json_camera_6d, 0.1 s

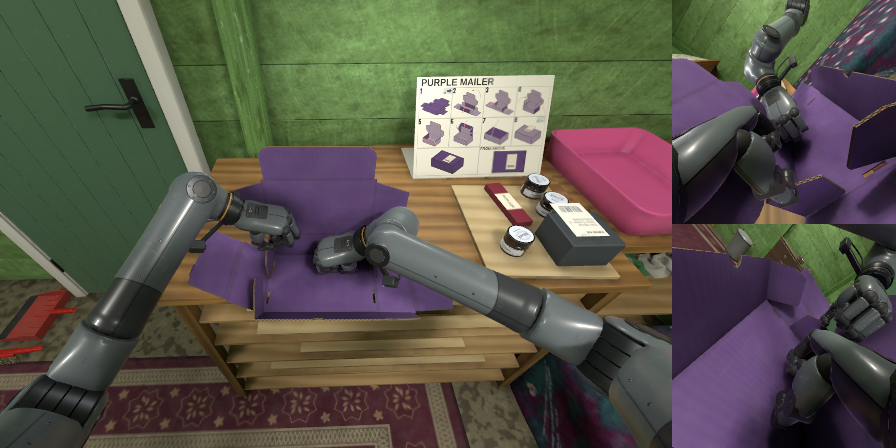R -15 113 703, -12 51 85, -99 -10 -8, 8, tips 15 18 107, 25 42 64, 6 44 75, -13 40 67. L -109 51 660, 24 57 79, -97 17 18, 10, tips 16 -16 107, 25 -42 64, 6 -44 75, -13 -40 67. Base. Head 0 45. Camera 581, 0 -71 -70
{"right": {"position": [-0.015, 0.113, 0.703], "rotation": [-0.047, 0.853, -0.519, -0.992, -0.102, -0.078], "gripper": 0.008, "thumb": [0.015, 0.018, 0.107], "index": [0.025, 0.042, 0.064], "middle": [0.006, 0.044, 0.075], "ring": [-0.013, 0.040, 0.067]}, "left": {"position": [-0.109, 0.051, 0.660], "rotation": [0.037, 0.804, -0.594, -0.969, 0.175, 0.176], "gripper": 0.010, "thumb": [0.016, -0.016, 0.107], "index": [0.025, -0.042, 0.064], "middle": [0.006, -0.044, 0.075], "ring": [-0.013, -0.040, 0.067]}, "base": [0.000, 0.000, 0.000], "head": [0.001, 0.785]}

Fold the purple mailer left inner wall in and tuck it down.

{"right": {"position": [-0.010, 0.094, 0.674], "rotation": [-0.062, 0.877, -0.476, -0.989, -0.118, -0.089], "gripper": 0.011, "thumb": [0.017, 0.015, 0.108], "index": [0.024, 0.041, 0.065], "middle": [0.006, 0.044, 0.074], "ring": [-0.013, 0.040, 0.066]}, "left": {"position": [-0.109, 0.058, 0.670], "rotation": [0.039, 0.795, -0.605, -0.964, 0.188, 0.186], "gripper": 0.011, "thumb": [0.017, -0.015, 0.107], "index": [0.024, -0.041, 0.065], "middle": [0.006, -0.044, 0.075], "ring": [-0.013, -0.040, 0.066]}, "base": [0.000, 0.000, 0.000], "head": [0.001, 0.784]}
